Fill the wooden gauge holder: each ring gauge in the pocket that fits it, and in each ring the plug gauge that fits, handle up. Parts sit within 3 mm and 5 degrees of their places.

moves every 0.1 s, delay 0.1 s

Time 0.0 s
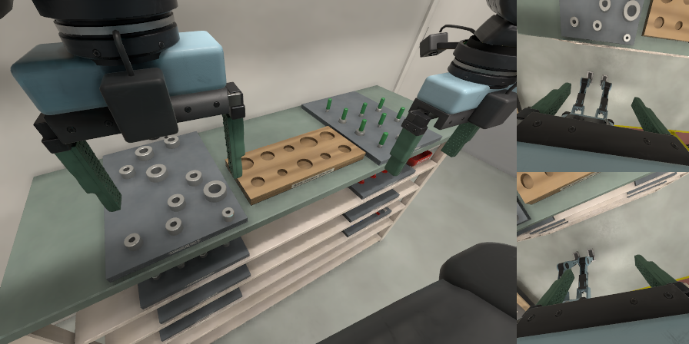C543 R563558315501600499593500536110e628507275 L477543290501600500593499537110e409510263 E479544

hold
B500499500
B501497501
B502493501
B503490501
B504486502
B505483503
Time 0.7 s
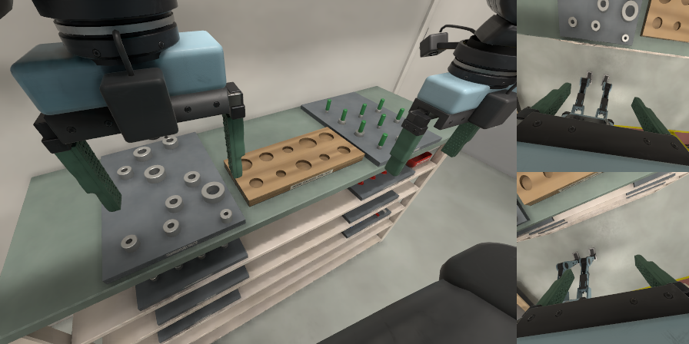C543 R563558315501600499593500536110e628507275 L477543290501600500593499537110e409510263 E479544

B506480504
B506477504
B507475504
B508472504
B509470505
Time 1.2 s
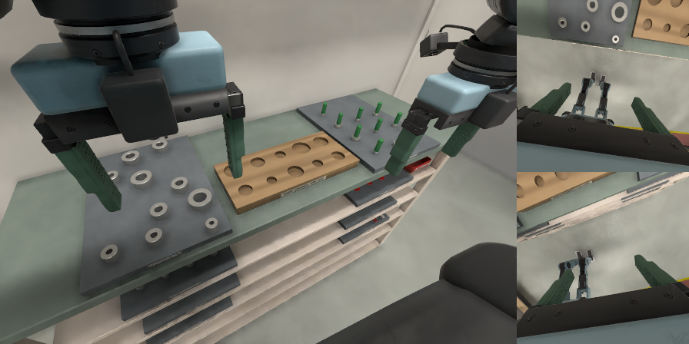C543 R563558315501600499593500536110e628507275 L477543290501600500593499537110e409510263 E479544

B509468505
B510466505
B510464506
B510463506
B511462506
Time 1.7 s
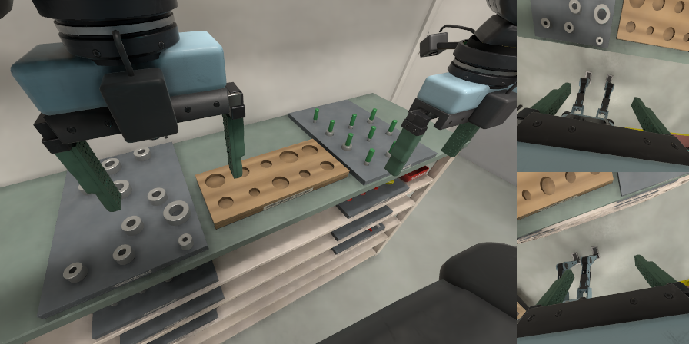C543 R563558315501600499593500536110e628507275 L477543290501600500593499537110e409510263 E479544

B511461506
B511461507
B511460507
B512460506
B512461506
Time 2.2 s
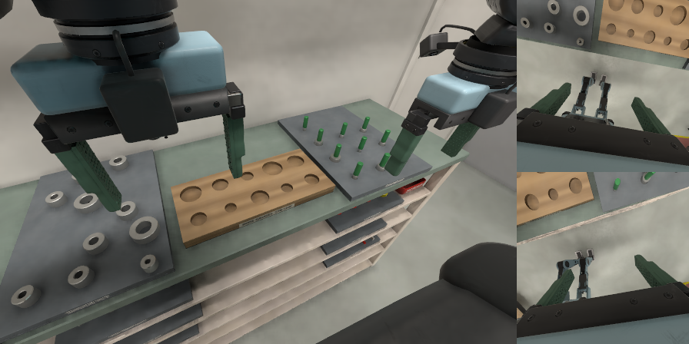C543 R563558315501600499593500536110e628507275 L477543290501600500593499537110e409510263 E479544

B511462506
B510463506
B510465506
B510466506
B509467505
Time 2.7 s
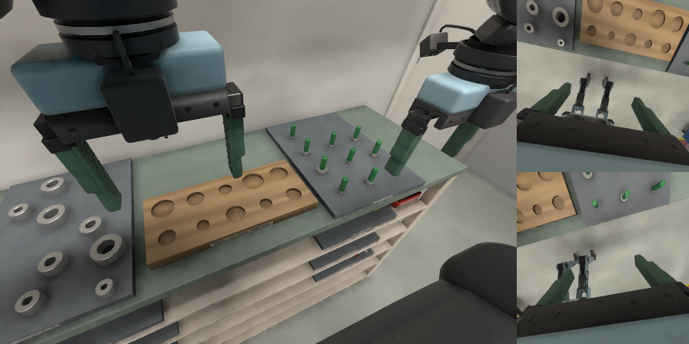C543 R562558315500600499593500536110e627508275 L477543290501600500593499537110e409510263 E479544

B509470505
B508472505
B507475504
B506477503
B506480503
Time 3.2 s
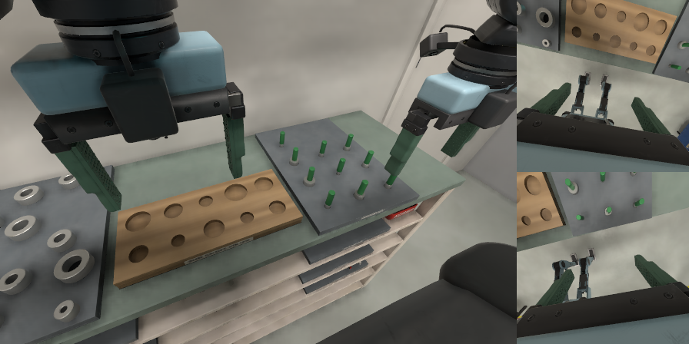C543 R563558315500600499593500536110e628507275 L477543290501600500593499537110e409510263 E479544

B505483503
B504487502
B503490502
B502493501
hold
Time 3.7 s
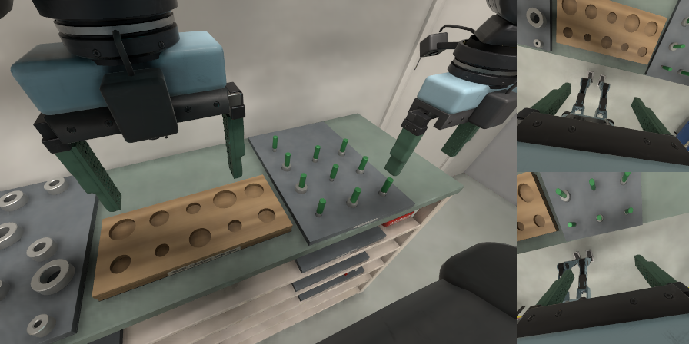C543 R562559315500600499593500536110e628507275 L477543290501600500593499537110e409510263 E479544

hold
hold
E503502
E521511
E550526
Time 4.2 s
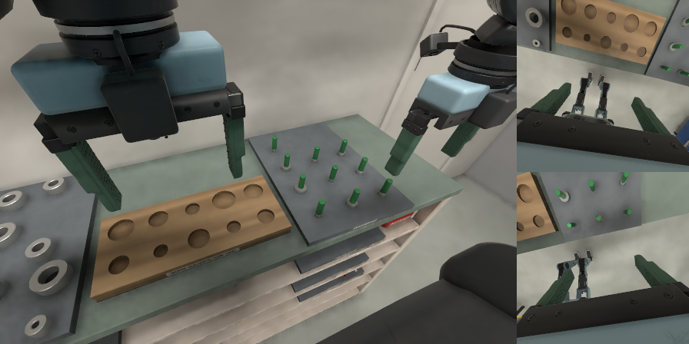C543 R563558315501600499593500536110e628507275 L477543290501600500593499536110e409510263 E479544

E576540
E586545
E573538
hold
hold
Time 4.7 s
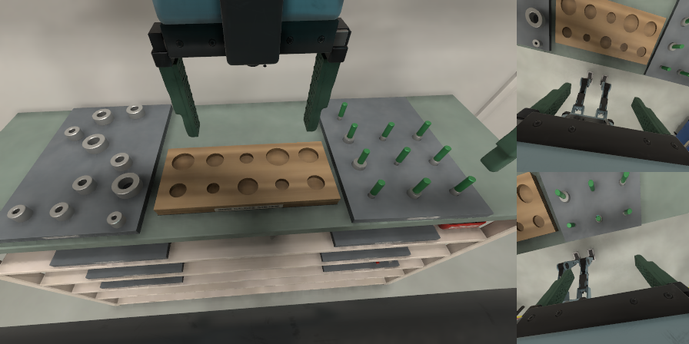C553 R587555291500600499600500502110e635504231 L499539296501600500600499503110e425506293 E498554

hold
hold
hold
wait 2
R506500496500500500460 L495503503500500500460e493497498
R514499492500501500460 L488508508500500500460e485495496
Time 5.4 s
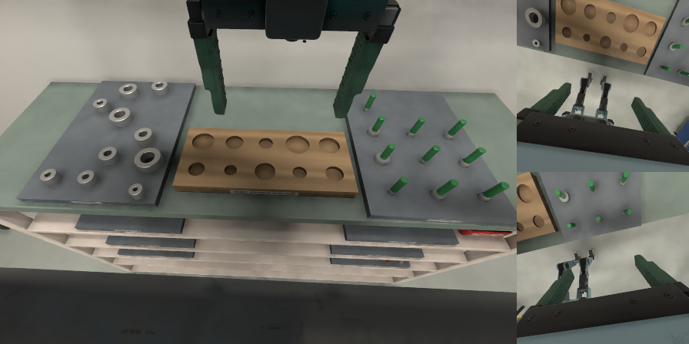C556 R591554285500600499600500495110e635503221 L503539296501600500600499496110e430506299 E503556

R526498486500501500460 L478514514500500500460e475502498
R534498481500502500460 L471517519500500500464
R529499485500502500460 L476515516
R519501491499501499469 L485510511
R514501493499501499500e504524501 L490506507
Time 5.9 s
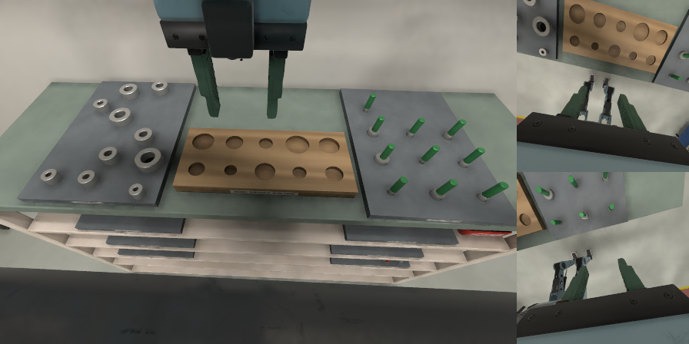C556 R604554278499600500600501493047e642524216 L493546303501600500600499496055e418509298 E503556

R512500494e503521501 L490506506500499500500
R511499495e499498490 L490506506
R512500495e494470472 L490506507
R513500494500501499500e492468470 L490506506
R512500494e495485480 L490506506
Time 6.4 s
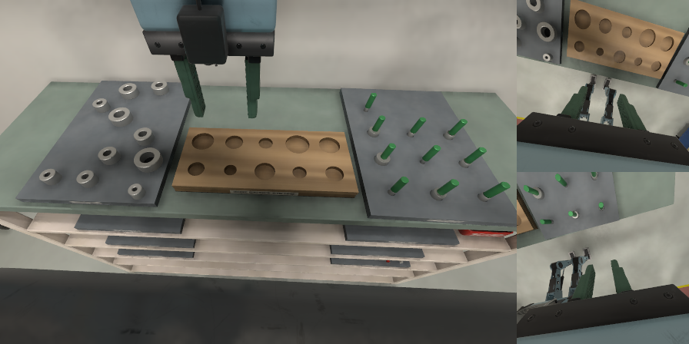C556 R610554275500600499600500492031e642526210 L487549307501600500600499497055e413512298 E503556

R522502494500501500500e496493480 L483512512
R539503493500503500500e493489473 L471519521
R546508498500504500500e494492480 L462524526500499500500
R541513510500503500500e500502499 L460525526
R528518526500503499500e507513521 L461525527
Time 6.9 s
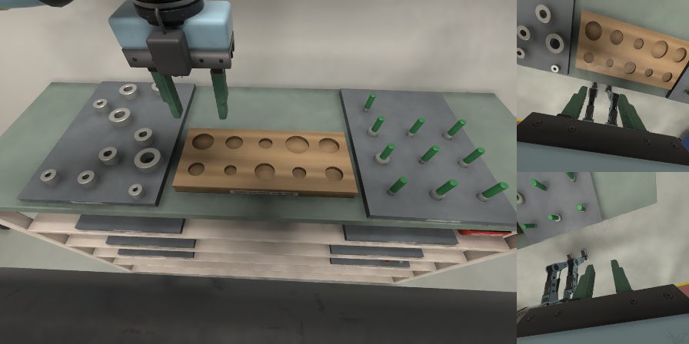C556 R626556272500600499599500488031e639520199 L475557315501600500600499497055e402519297 E503556

R515522540500503499500e512528540 L461525528500499501500
R503523545500503500500e513547552 L461525526
R495522544500503500500e509562558 L463523524
R490520543501504500500e500556557 L464522524501499500500
R485520544501504499500e493538553 L464523525
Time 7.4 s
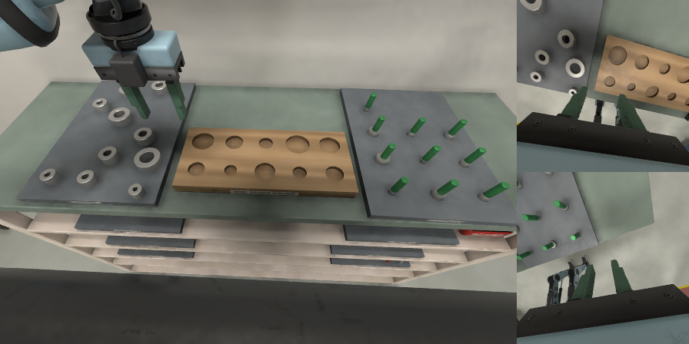C556 R633566291499600499598500483031e644538220 L454570329500600499600500498055e388528291 E503556

R482520546500503499500e490523548 L462524525
R480519546500502500500e488513544 L462524526
R480519544500502500500e487507540 L463525525500499500500
R482517537e489500531 L469523521
R485515530501501499500e491498523 L476522516
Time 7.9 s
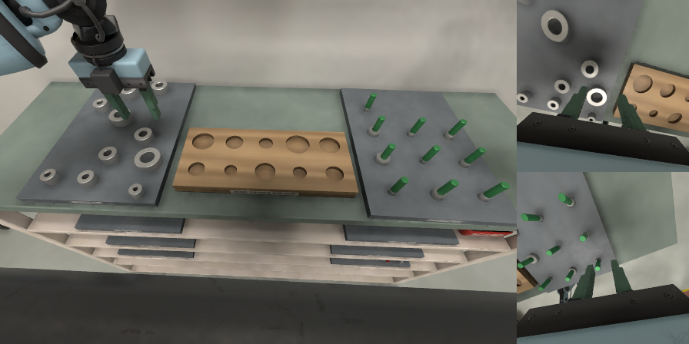C556 R625576314500600499597500477031e639551245 L434583343501600500600499500055e381535287 E503556

R489512522501501500500e492501518 L486520509
R491510516501501500500e493503514 L494517504
R495508510 L499513501
R497506505 L500508500
hold
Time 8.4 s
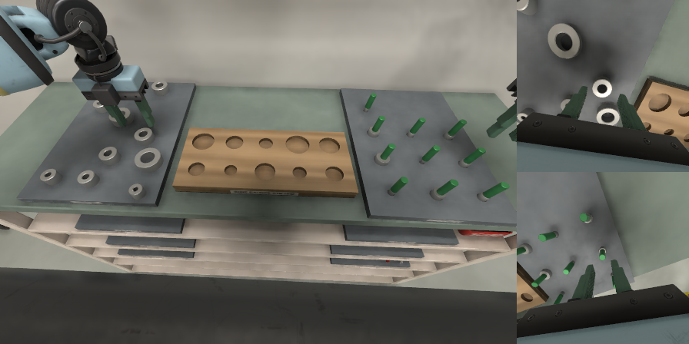C556 R619583326500600500597500476031e635551254 L426593347500600500600500500055e380539286 E503556

hold
hold
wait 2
L500503499
L499507498
L499511499
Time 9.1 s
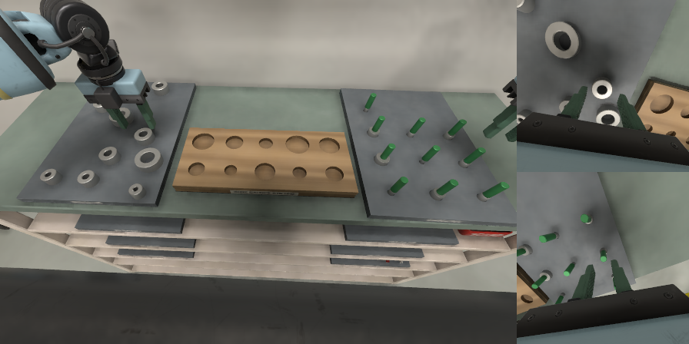C556 R619584326500600500597500476031e634552254 L426595347500600500600500500055e380540286 E503556

L499513500
L500514500
L500513500
L500509500
L500506500
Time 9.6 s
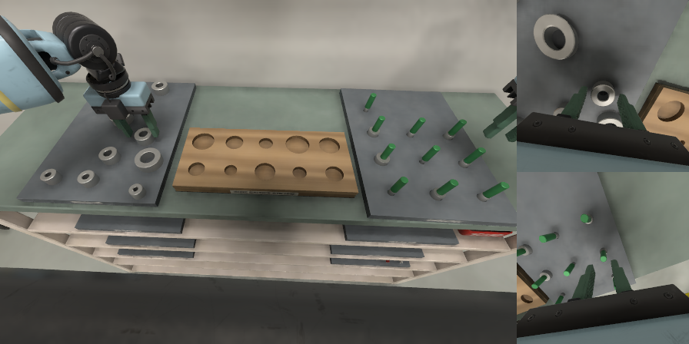C556 R619584326500600500597500476031e634552254 L426602347500600500600500500055e380543286 E503556

L500503500
hold
hold
L500500500500500500460
L500500500500500500460
L500500500500500500460
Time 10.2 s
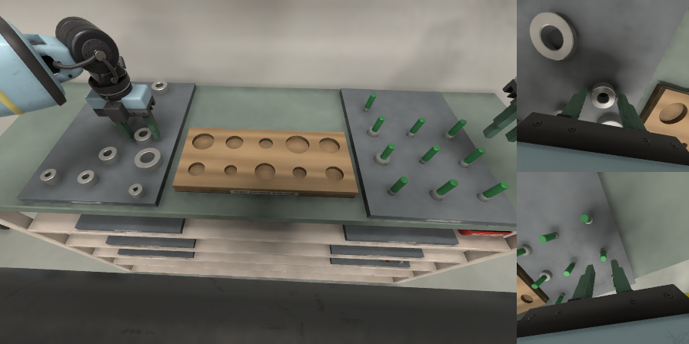C556 R619584326500600500597500476031e634552254 L426603347500600500600500500053e380543286 E503556

L500500500500500500460
L500499500500500500490
L501493500500500500490
R501501500 L504485500500501500490
R501505500 L514478499
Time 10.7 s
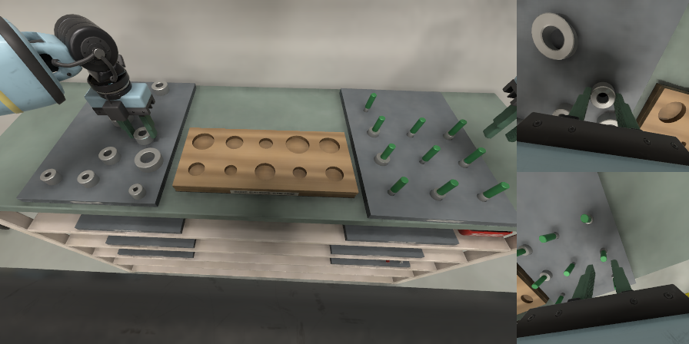C556 R619584326500600500597500476031e635552254 L426601347500600500600500500041e380543286 E503556

R501511500 L524477498500502500500
R501512500 L526484498500502500500
R500510499 L520493498500502500500e510494508
R499505500 L510497499
L503498500
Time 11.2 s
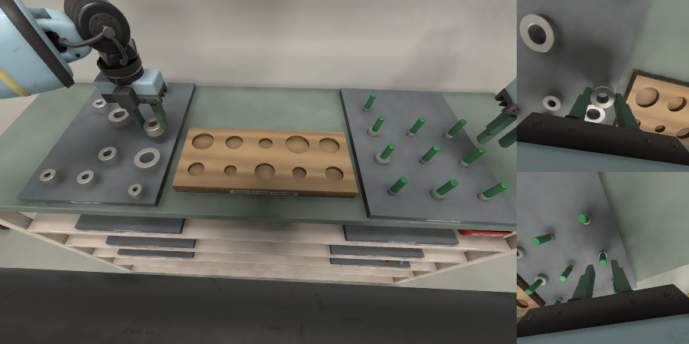C556 R619588326500600500597500476031e635553253 L437593346500600500600500497041e384539290 E503556

hold
hold
R500498500 L507500499
R500495500 L516499499500501500500
R501492500 L530498498500503500500
R501491500 L542498497500504500500
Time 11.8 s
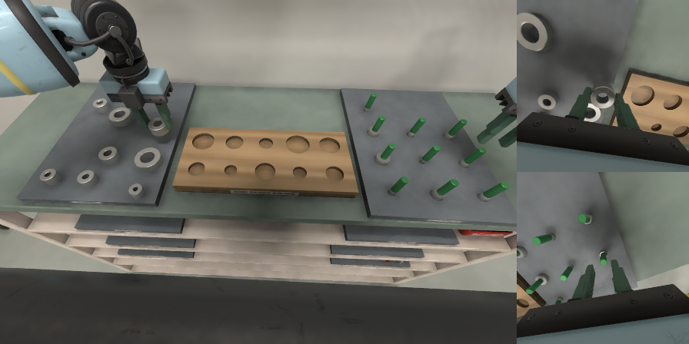C556 R619587326500600500597500476031e635553254 L440593346500600500600500496041e386539291 E503556

R500493500 L551498496500506500500
R500498500499501500500 L554497496501507500500
R500504500 L554497496501507500500e537496517
R501507499500500500500 L551497496501507500500e536495514
R501508499 L544499496500505499500e534497512
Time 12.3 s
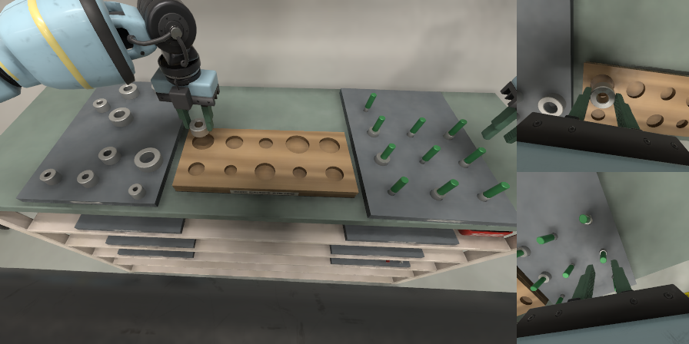C556 R619585326500600499597500475031e634552254 L466592344500600501599500485041e403538301 E503556

R500506500 L536503497500503499500
R499504500 L523510498
R499503500 L512514499500501500500
L504512500500501500500
L501507500
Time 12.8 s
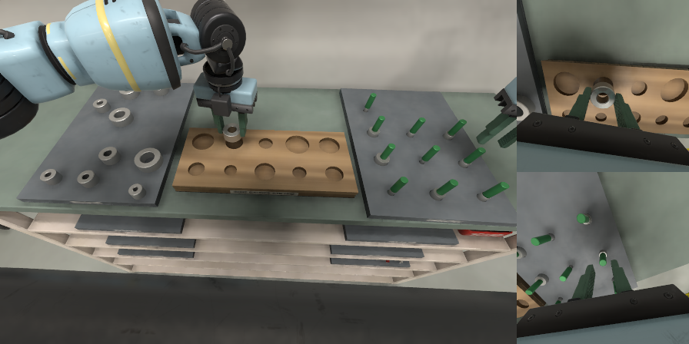C556 R619588326500600500597500475031e635553254 L483596343500600501598500480041e416539305 E503556

L500503500
hold
hold
hold
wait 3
R500505499 L499501500
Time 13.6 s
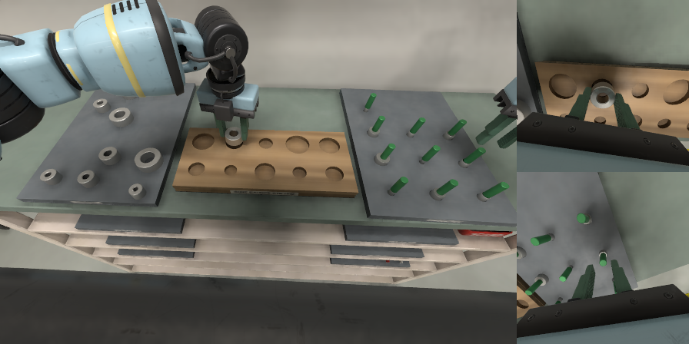C556 R619588326500600500597500475031e635553253 L483598343500600501598500479041e416541305 E503556

R500510499 L499504501
R500515499 L499507501
R500518500 L500508500
R500519500 L500507500
R500517500 L500506500
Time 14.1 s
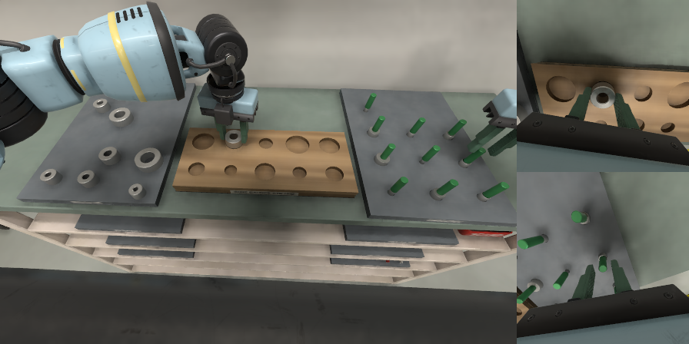C556 R619596326500600500597500475031e635555252 L483601343500600501598500479041e416542305 E503556

R500513500 L500505500
R500509500 L500505500
hold
hold
R500500500
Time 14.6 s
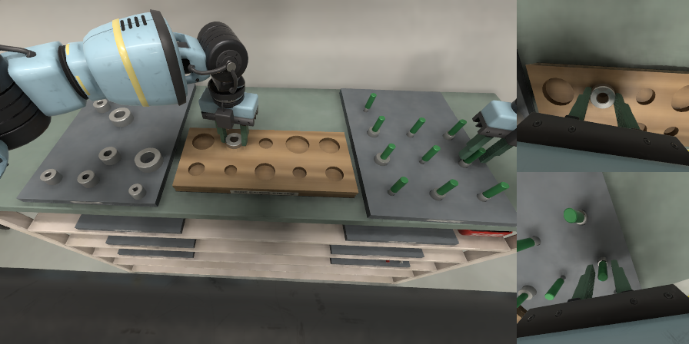C556 R619601326500600500597500475031e635557251 L483603343500600501598500479041e416543305 E503556

hold
R500500500500500500470 L500501499500500500514
L500501499500500500510
hold
hold
R500499500 L500498500
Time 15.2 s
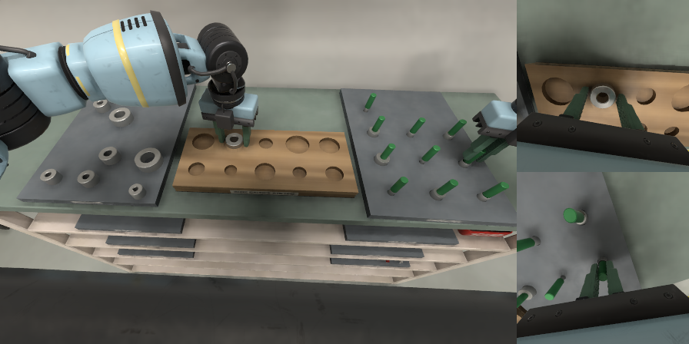C556 R619601326500600500597500475014e635557251 L483604343500600501598500479051e416544305 E503556

R500493500 L499492501
R499483500 L497485502
R495471501 L486482505500498500500
R491464502 L475482508500497500500
R488470501500499500500 L474488509500497500500
